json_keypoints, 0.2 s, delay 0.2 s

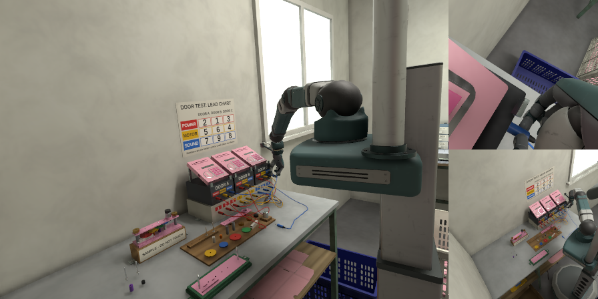R 497 -479 106, 24 53 -81, -27 -77 -58, 0, tips 17 36 106, 19 55 108, 6 45 62. Camera -76 733 527, 58 -79 -18, -81 -57 -10
{"arm": {"points": [468.6, -543.4, 203.5, 499.7, -471.6, 111.9, 494.4, -487.0, 100.2], "thumb": [17.2, 35.9, 105.9], "index": [19.0, 55.4, 108.0], "middle": [6.4, 45.4, 62.4]}}

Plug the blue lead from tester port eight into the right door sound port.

{"arm": {"points": [481.7, -549.1, 203.3, 509.3, -473.0, 114.1, 503.5, -487.8, 101.9], "thumb": [19.6, 55.6, 93.0], "index": [23.4, 36.3, 94.6]}}
